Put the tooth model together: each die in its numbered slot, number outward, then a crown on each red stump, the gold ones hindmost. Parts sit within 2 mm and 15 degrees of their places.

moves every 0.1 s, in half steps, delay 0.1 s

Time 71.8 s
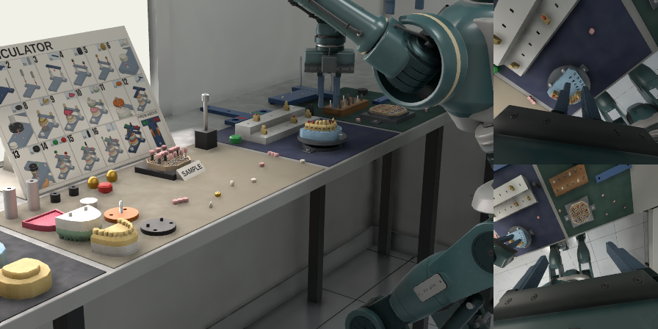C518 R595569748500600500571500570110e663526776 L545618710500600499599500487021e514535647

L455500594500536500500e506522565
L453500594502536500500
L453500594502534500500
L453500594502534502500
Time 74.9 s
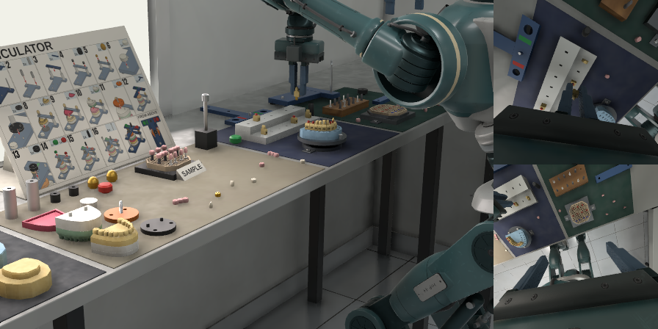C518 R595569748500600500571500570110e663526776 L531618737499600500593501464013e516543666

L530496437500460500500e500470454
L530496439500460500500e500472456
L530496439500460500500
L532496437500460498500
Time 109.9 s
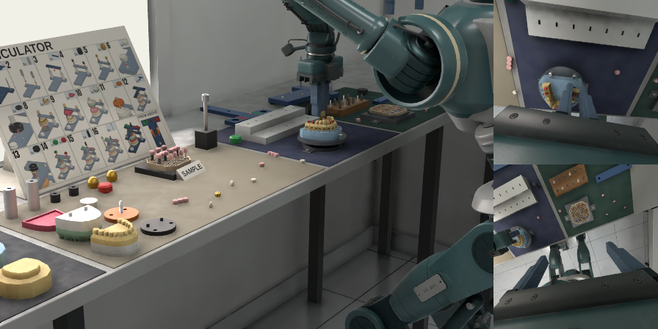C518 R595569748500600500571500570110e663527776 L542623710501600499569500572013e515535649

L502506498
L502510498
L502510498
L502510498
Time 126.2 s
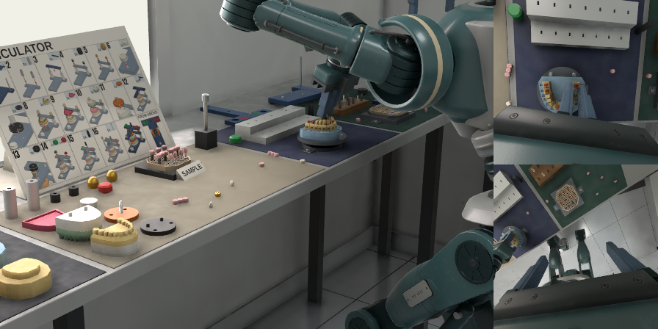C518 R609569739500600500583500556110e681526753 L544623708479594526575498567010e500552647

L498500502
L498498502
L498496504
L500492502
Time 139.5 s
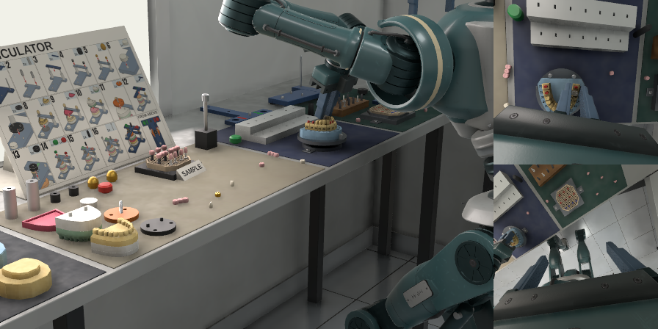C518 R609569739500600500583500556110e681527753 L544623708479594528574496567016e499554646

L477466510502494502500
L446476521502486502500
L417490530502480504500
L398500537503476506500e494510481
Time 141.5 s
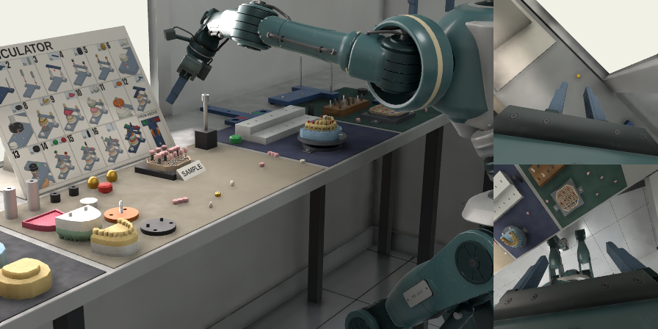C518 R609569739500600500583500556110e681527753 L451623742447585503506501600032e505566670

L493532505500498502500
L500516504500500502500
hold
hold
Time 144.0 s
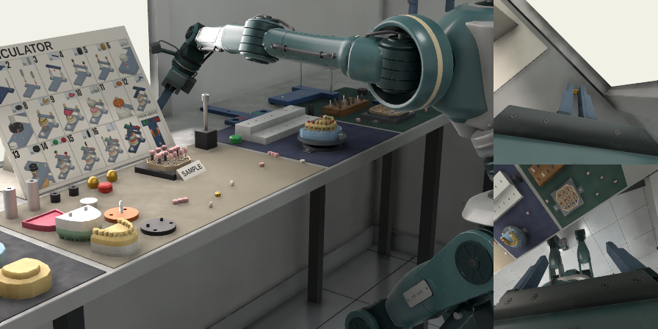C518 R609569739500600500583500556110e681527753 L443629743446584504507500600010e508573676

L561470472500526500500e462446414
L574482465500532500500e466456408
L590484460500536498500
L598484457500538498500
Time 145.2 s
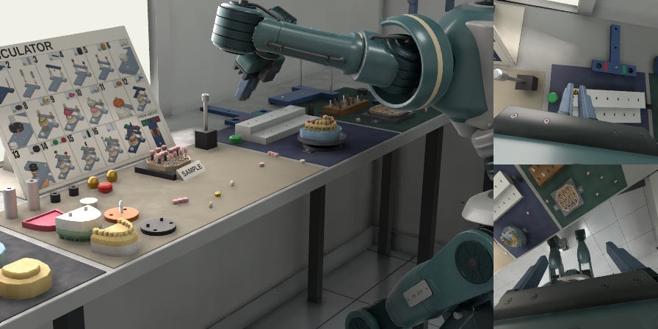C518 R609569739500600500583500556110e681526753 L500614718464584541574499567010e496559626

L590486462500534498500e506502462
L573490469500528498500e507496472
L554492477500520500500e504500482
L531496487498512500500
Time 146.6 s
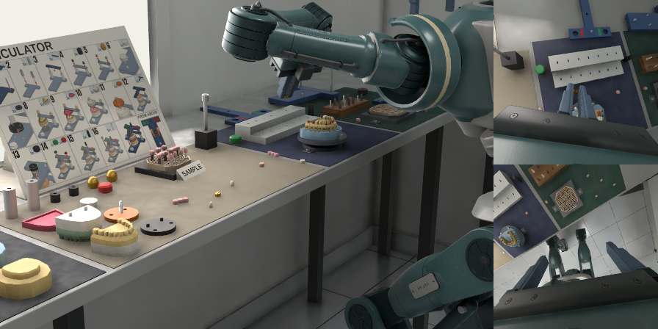C518 R610569742500600500581500558110e682527757 L522611709474584548587499549010e501560616

B501470527
B502467531
B502465533
B502463534
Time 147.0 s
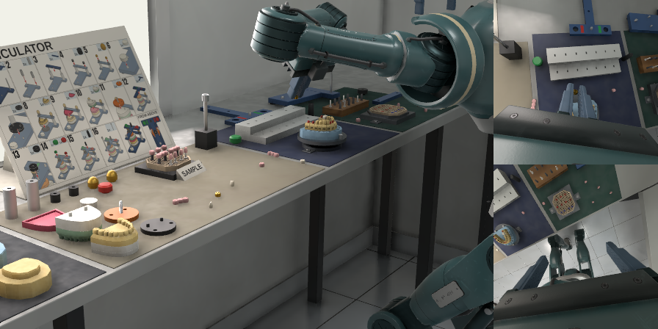C518 R613569748500600500576500565110e683527768 L528611708470584545583499556010e514560614

B502462534
B502463534
B502464534
B502466532
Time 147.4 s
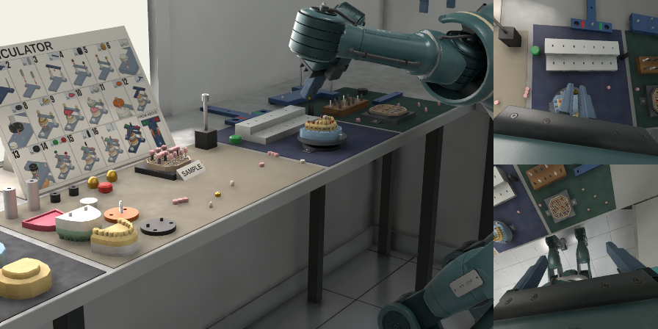C518 R616569756500600500569500572110e684527783 L535611708466584542577499564010e531560613

B502468529
B501472526
B501476522
B501481517
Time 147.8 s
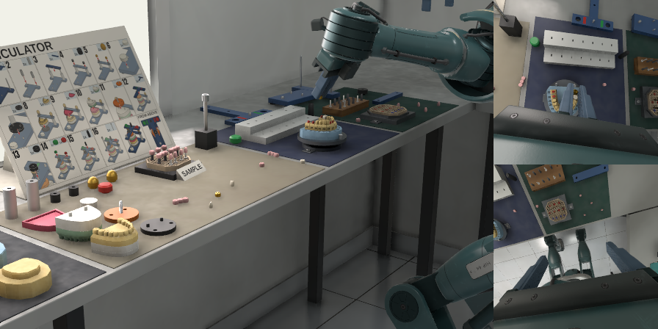C518 R618569763500600500563500578110e683527796 L541611708463584539571499570010e546560613

B501486512
B500492508
hold
hold
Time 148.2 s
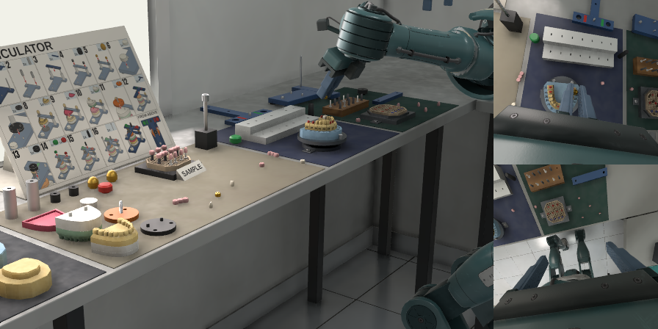C518 R618569766500600500561500580110e682527802 L544611709461584538569499572010e552560614

hold
hold
L500516500
L498530498
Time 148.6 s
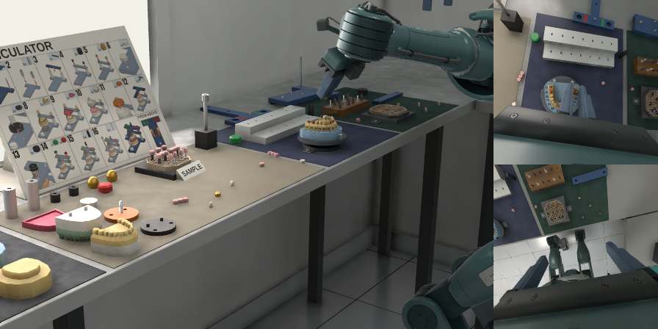C518 R618569765500600500561500580110e682527802 L543611709461584538569499572010e552560614

L498536498
L500530498
L500520500
hold
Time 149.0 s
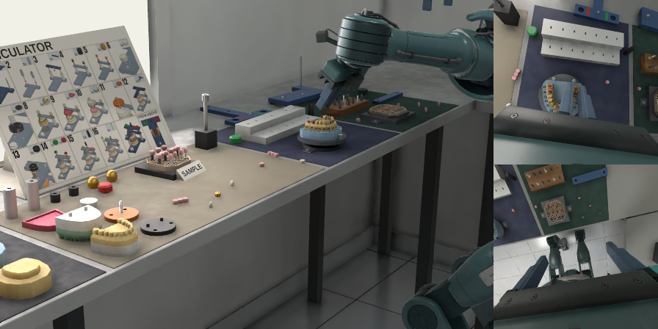C518 R618569765500600500561500580110e682527802 L543618708462584538569499572010e552562614

L500500500
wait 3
L497504506498502500500
L493506511
L493508511
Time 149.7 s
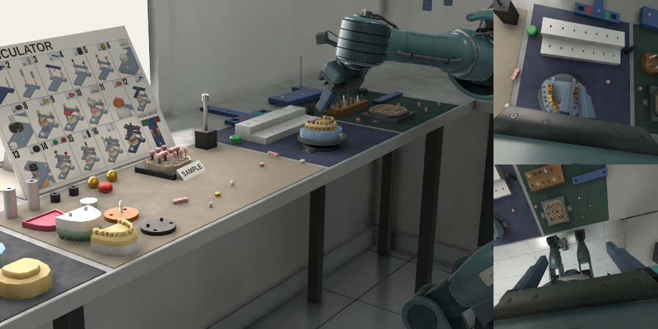C518 R618569765500600500561500580110e682527802 L543618708462584538569499572010e551562614

L495508508
L498510504
L500510502
L500510500
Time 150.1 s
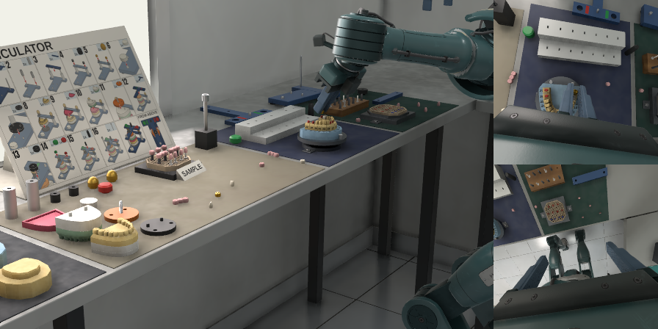C518 R618569765500600500561500580110e682527802 L542620710462584538570500572010e550562616

L500508500
L500508500
L500508500
hold
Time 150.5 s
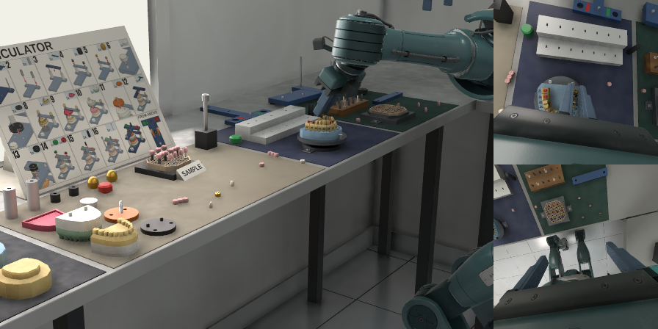C518 R618569765500600500561500580110e682527802 L542622710462584538570500572010e550563617

hold
hold
hold
hold
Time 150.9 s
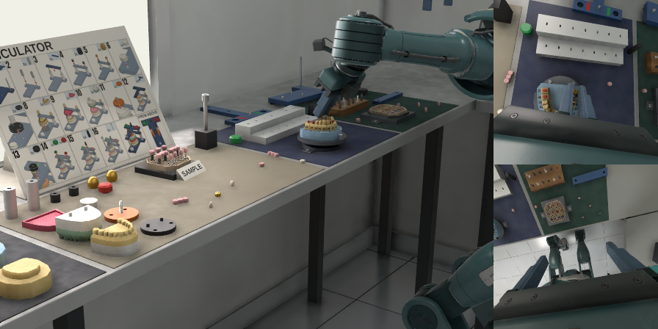C518 R618569765500600500561500580110e682527802 L542623710462584538570500572010e550563617

L500500500500500498506
hold
L500498500
hold
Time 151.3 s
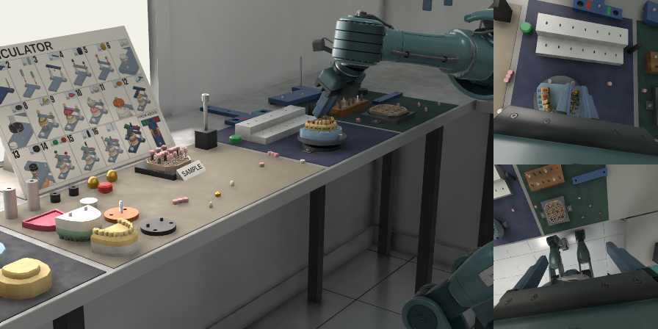C518 R618569765500600500561500580110e682527802 L542623710463585538570499572016e550563617

L500496500500500500516
L500482500
L499464494
L485458470500496502500
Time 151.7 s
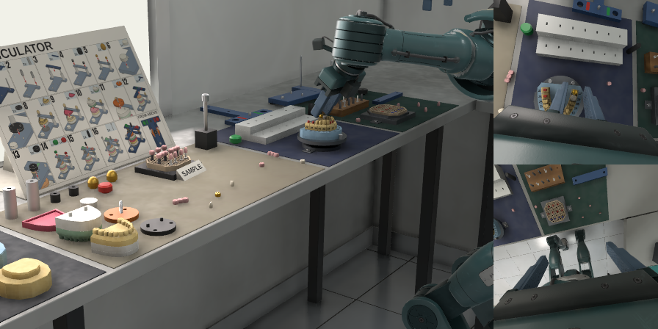C518 R618569765500600500561500580110e682527802 L542621710463585538570499572032e550563616

L467468445500494502500e534514437
L453488421502490502500e550534416
L446504407502488500500
L445512400500488500500
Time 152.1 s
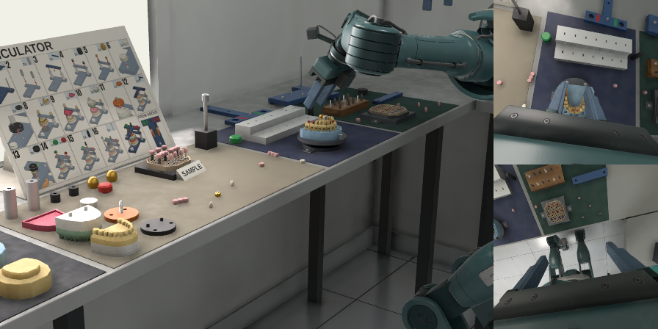C518 R618569765500600500561500580110e682527802 L536615700460584537567499575032e557566605

L443514400500488502500
L443514400500488502500
L443514400500486502500
L443512400500486502500
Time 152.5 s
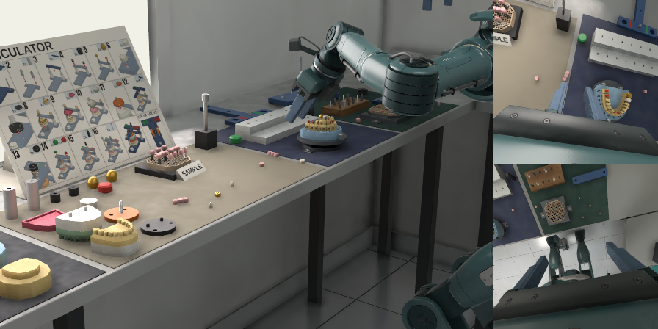C518 R618569765500600500561500580110e682527802 L524617679456584534560499580032e571580590

L443512402500488502500
L443512402500488502500e548534478
L443512402500486502500e542534484
L443512402500486502500
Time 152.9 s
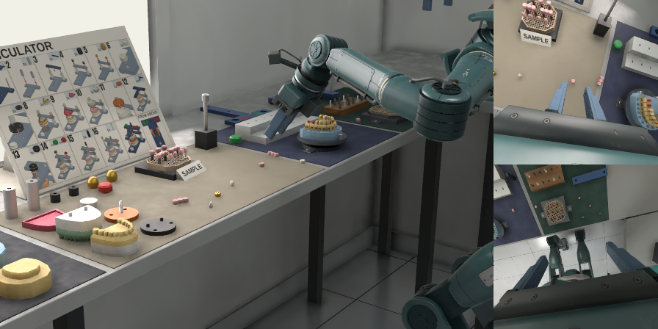C518 R618569765500600500561500580110e682527802 L512620658453583529552500585032e583588583

L445516402500488502500
L450518411500488502500
L459522426502490502500e516514496
L474530453500494502500
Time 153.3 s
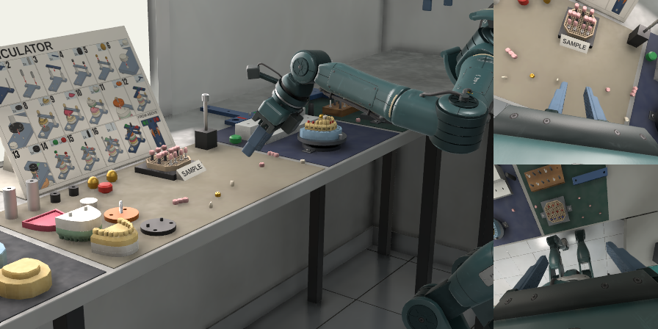C518 R618569765500600500561500580110e682526802 L501623638449582525544500590032e589591581

L488532479
L497522494
hold
hold
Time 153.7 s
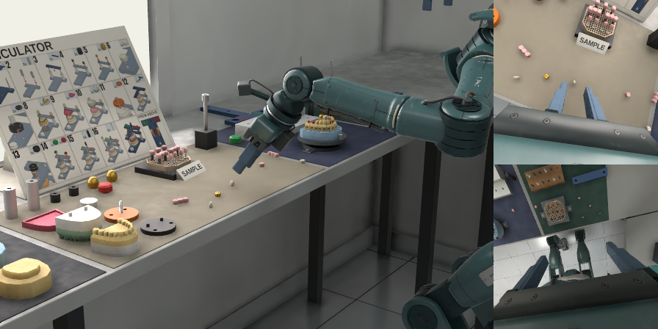C518 R618569765500600500561500580110e682527802 L498629632448582524542500591032e590593581

hold
L490508503500502500484
L479518506500506500500
L475526508500508500500
L477528508500508500500
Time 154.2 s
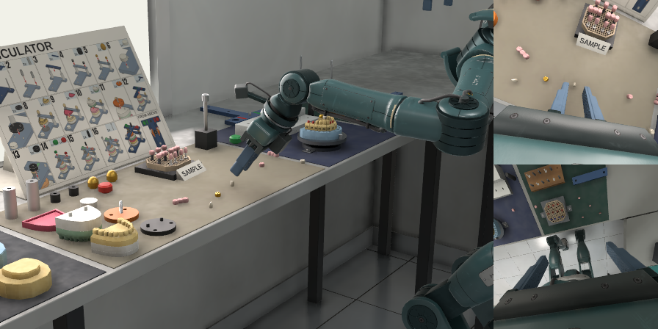C518 R618569765500600500561500580110e682527802 L496631632449582525544500590023e589592581

L483528506
L489522505
L494512503
L498504502
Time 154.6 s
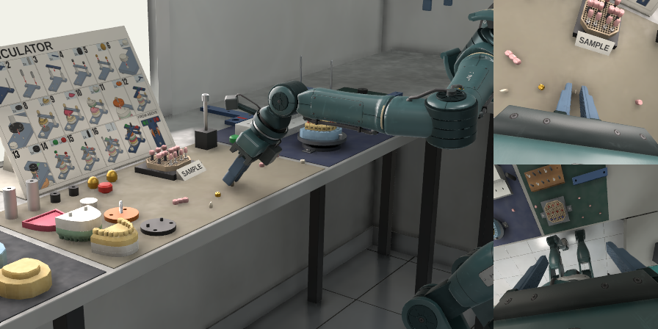C518 R618569765500600500561500580110e682527802 L492636634450582527547500588016e585590582

hold
L500500500500500500491
hold
hold
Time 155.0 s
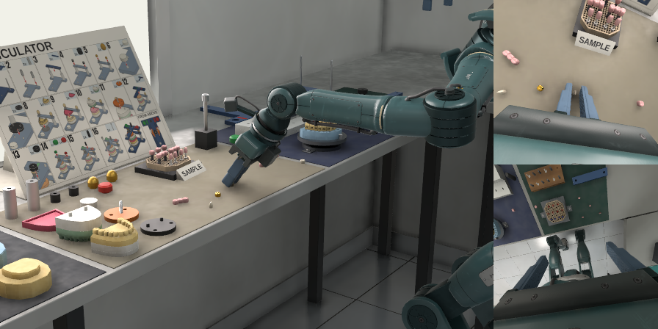C518 R618569765500600500561500580110e682527802 L492637634450582527547500588011e585589582

hold
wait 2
L500480500
L502458500e502506500
L507436509e498504502
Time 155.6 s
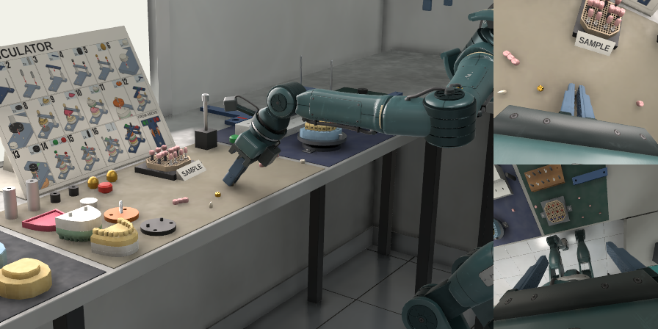C518 R618569765500600500561500580110e682527802 L491635634450582527547500588007e585589582

L514426517500504500500e498504502
L521440528500516500500e496498502
L529464535502528500500
L536482546502536500500
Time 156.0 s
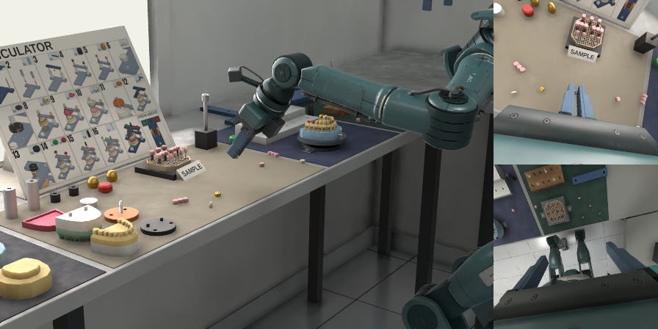C518 R618569765500600500561500580110e682527802 L494622637451582529551500586007e585590583

L543490554500540500500
L547496559500540500500
L547496559500540500500e496506504
L547496557500540500500
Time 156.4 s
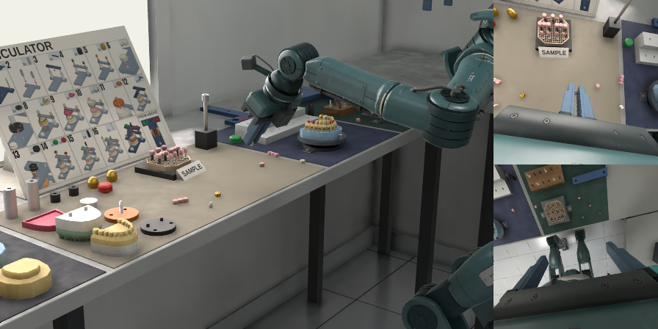C518 R618569765500600500561500580110e682527802 L503619648460582541572500569007e585590583

L547496557502538500500
L551498557502540500500
L549496557500540500500
L549496557500540500500
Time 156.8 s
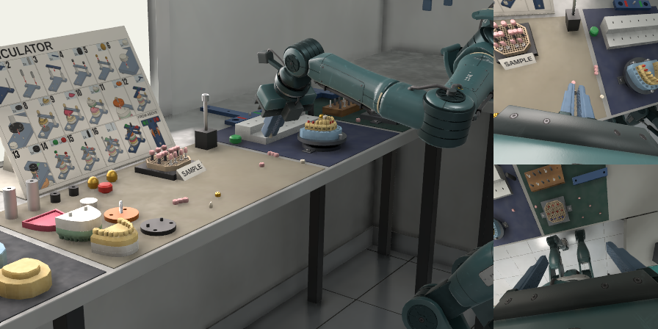C518 R618569765500600500561500580110e682526802 L513619660473581551589500546007e583589583

L549496557500538500500
L551496555502538500500e479488510
L549494555502540500500e472488515
L549494555500540500500
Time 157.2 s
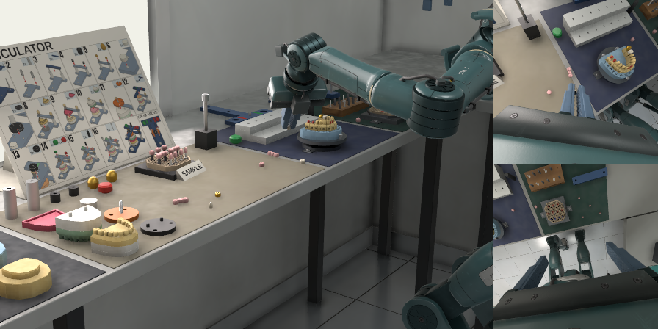C518 R618569765500600500561500580110e682527802 L523618672489581557598500519007e579586585

L549494555500538500500
L549498553500538498500
L549498553500538498500
L549496553502538500500
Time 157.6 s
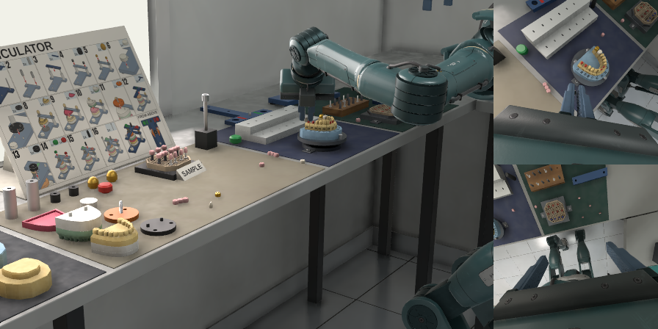C518 R618569765500600500561500580110e682527802 L534617683506581558600500491007e572581589

L549494553502540500500
L544496546502536500500
L536498540500530500500
L526504527500520500500
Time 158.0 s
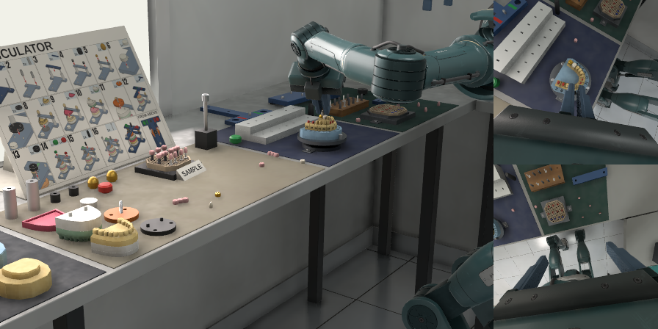C518 R618569765500600500561500580110e682527802 L544616694521581554593500464007e564573596

L515510515500512500500
L505510507
hold
hold
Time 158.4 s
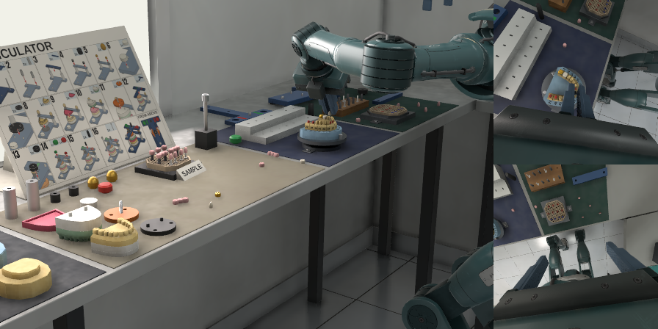C518 R618569765500600500561500580110e682527802 L547618698527581552589500454007e561571600

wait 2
L506504505498500500500
L509508509496500498500
L509510511
L505508509
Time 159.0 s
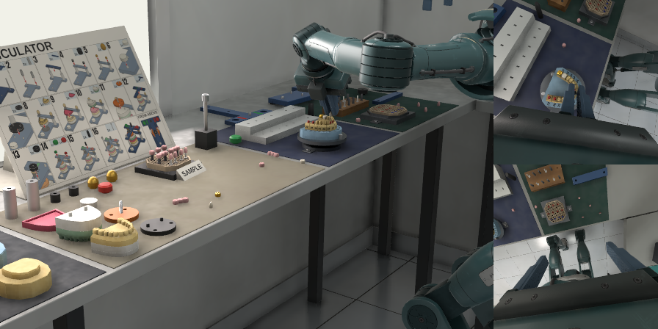C518 R618569765500600500561500580110e682527802 L548618699527582551589499454007e560570601

L504508502
L502510500
hold
hold
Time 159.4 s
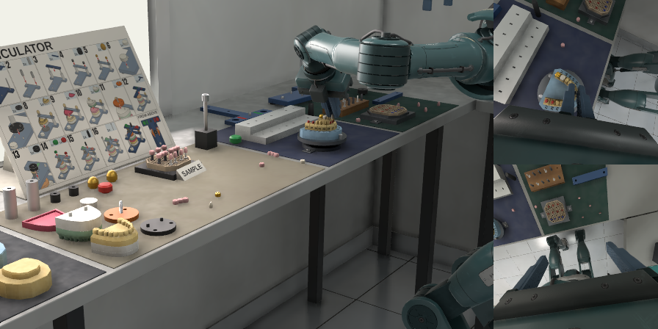C518 R618569765500600500561500580110e682527802 L549620700528582550589498454007e559570601

hold
L498502500
L498504500
L500506500
L500506500
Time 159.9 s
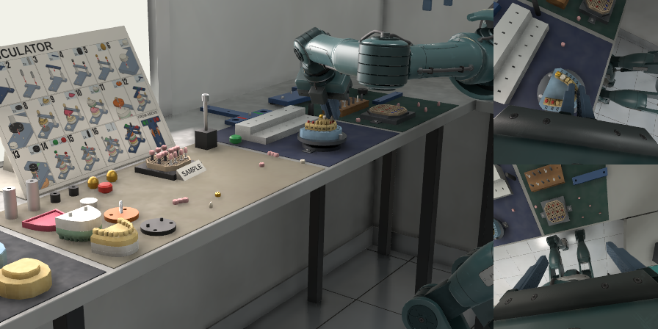C518 R618569765500600500561500580110e682527802 L549621700528582550589498454007e559570601

L500508500
L500508500
hold
hold
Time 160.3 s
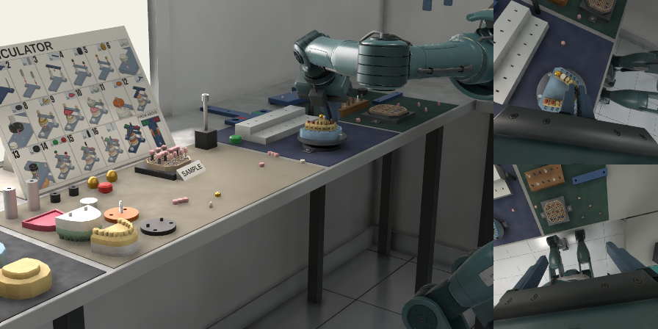C518 R618569765500600500561500580110e682527802 L549622700528582551589498454007e559570601

L500502500
hold
hold
L500500500
L500500500500498500506
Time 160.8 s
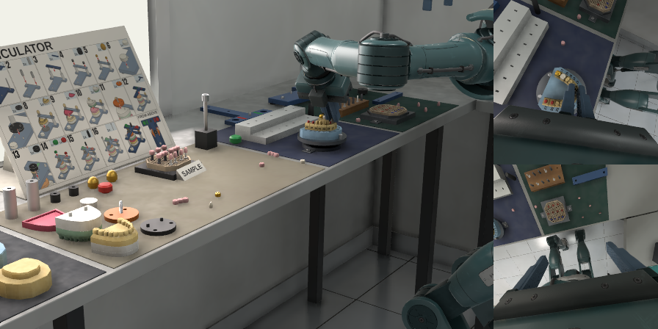C518 R618569765500600500561500580110e682527802 L549622700528582551589498454007e559570601

hold
hold
hold
L500490500500500500519
L500472498
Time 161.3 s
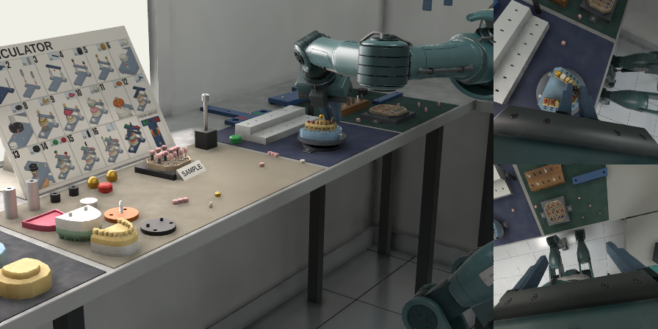C518 R618569765500600500561500580110e682527802 L549622700527582551589498455013e559571601

L493464487498498502500
L481468470494492503500
L465486446487482507500
L451508423483474508500
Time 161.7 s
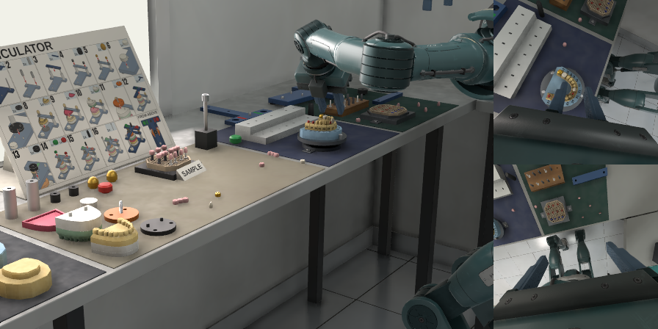C518 R618569765500600500561500580110e682527802 L547616697525583550590498457032e561571599

L444526408479472508481
L441530406477470506500
L448532417479472506500
L458534432482478504512
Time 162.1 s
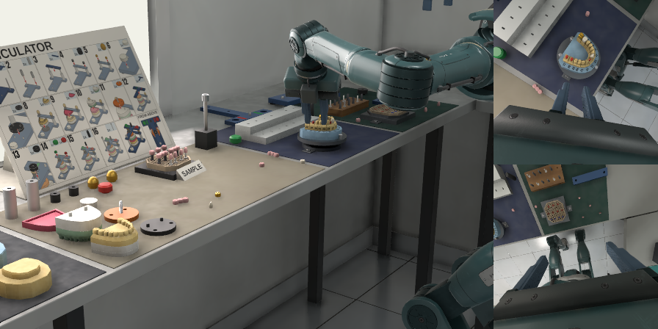C518 R618569765500600500561500580110e682527802 L536620679511590541597499476020e568577592

L472536453488486503500
L486536475
L495528489498498502500
L498514498
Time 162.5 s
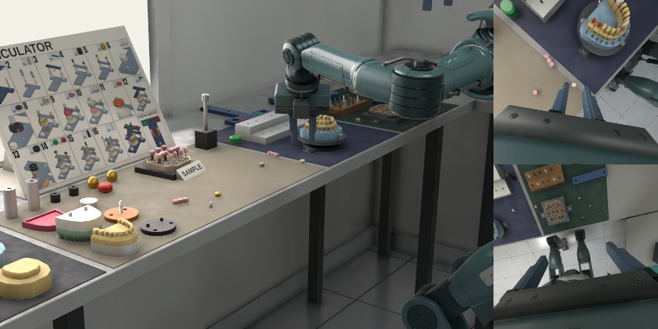C518 R618569765500600500561500580110e682527802 L530627669505594534599499487030e572580589

hold
hold
hold
L501510506500498500487
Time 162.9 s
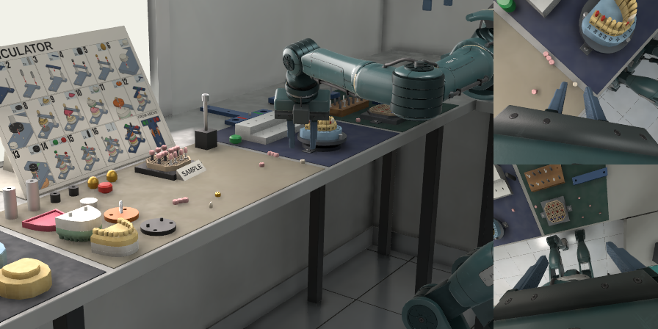C518 R618569765500600500561500580110e682527802 L530629668504594534599500488032e572580589

L501522510
L501530512500498500500
L501532510500498500500
L501528508500498500500
